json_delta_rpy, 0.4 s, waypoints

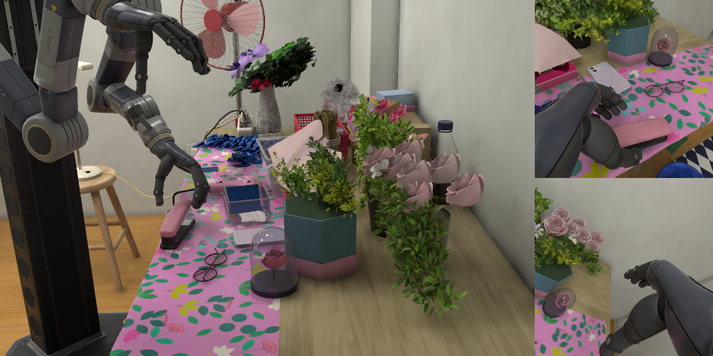R 544 -18 375, 34 2 -94, 80 52 30, 96, tips 15 -12 123, 21 106 124, 4 106 125, -13 107 122, -28 104 102. L 354 99 75, 35 -47 -81, -80 -59 0, 61, tips 15 -9 124, 21 -86 125, 4 -84 125, -12 -84 121, -28 -85 109. Camera 1382 -586 547, -69 64 -33, 69 73 -4

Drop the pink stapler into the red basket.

{"right": {"position": {"x": 0.0, "y": 0.1, "z": 0.0}}, "left": {"position": {"x": -0.9, "y": -0.7, "z": -21.2}, "grip": 0.51, "thumb": {"thumb_x": 0.0, "thumb_y": -10.9, "thumb_z": 0.0}, "index": {"index_x": 0.0, "index_y": 7.5, "index_z": 0.0}, "middle": {"middle_x": -0.5, "middle_y": 3.3, "middle_z": 0.0}, "ring": {"ring_x": 0.0, "ring_y": 1.7, "ring_z": 0.0}, "little": {"little_x": 0.0, "little_y": 0.3, "little_z": 0.0}}}
